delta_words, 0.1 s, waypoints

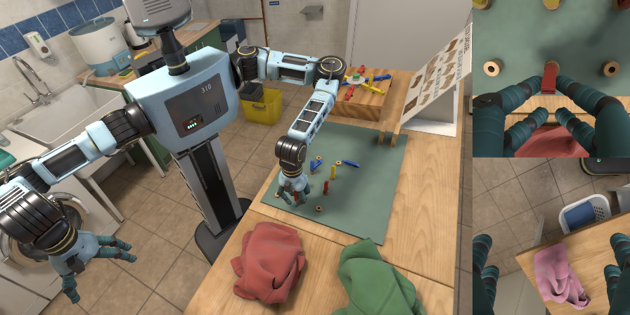R -410 518 246, 0 100 0, 81 0 59, 112, tips 19 -66 131, 19 66 131, -19 66 131, -19 -66 131. L 56 714 527, 0 100 0, 85 0 -52, 9, tips 19 10 132, 19 -14 132, -19 -10 131, -19 12 131. Base. Camera 776, -13 68 72, 98 19 0

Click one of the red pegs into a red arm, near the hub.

R right 1 tipaway 0i500500500m500500500 L right 1 down 1 tipaway 0 close 2t500499498i500504497m500509498r500491499 B500500500
